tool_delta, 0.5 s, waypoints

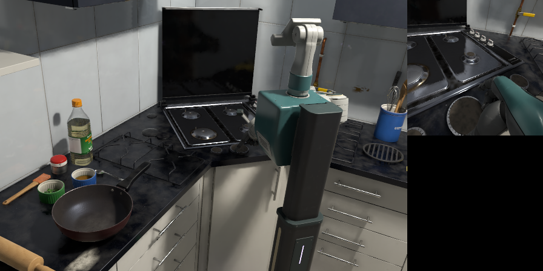R 224 814 1557, -42 87 26, 54 1 84, 72, tips 15 -12 123, 15 106 123, 6 44 74, -10 40 66, -22 40 59. Base. Camera 1751, 2 45 89, 100 -6 0

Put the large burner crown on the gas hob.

R498496525500500500499t500500500i500500500m500500500r500500500l500500500 B500500500
